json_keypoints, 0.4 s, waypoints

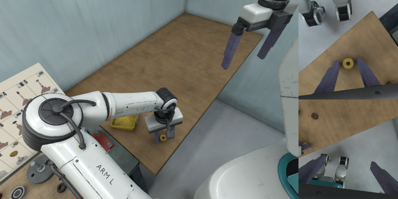R 410 -161 317, 0 0 -100, 0 -100 0, 128. L 376 129 16, 0 0 -100, 1 100 0, 50. Base. Camera 95 249 658, 61 -16 -78, -31 -95 -6
{"right": {"points": [409.5, -161.2, 436.6, 409.6, -87.1, 316.7, 409.6, -235.1, 316.5]}, "left": {"points": [376.3, 129.4, 135.6, 376.8, 164.5, 15.6, 376.1, 94.2, 15.6]}, "base": [0.0, 0.0, 0.000]}

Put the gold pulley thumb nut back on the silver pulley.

{"right": {"points": [409.5, -161.1, 436.5, 409.6, -87.0, 316.6, 409.6, -235.0, 316.4]}, "left": {"points": [375.9, 129.5, 135.6, 376.3, 144.6, 15.6, 375.9, 114.4, 15.6]}, "base": [-0.1, 0.0, 0.000]}
